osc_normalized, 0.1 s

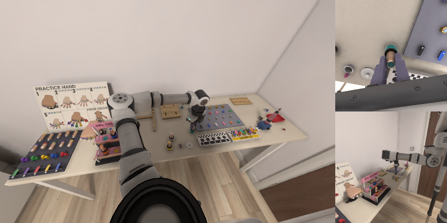R 651 -251 64, 0 -1 -100, 45 -89 1, 17. Base. Head -10 45. Camera 250 -14 628, 70 -12 -71, -17 -98 0

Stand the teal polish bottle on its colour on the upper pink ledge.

[0.000, 0.050, 0.117, -0.003, 0.000, 0.006, 0.80, 0.000, 0.000, 0.000, 0.000, 0.000]
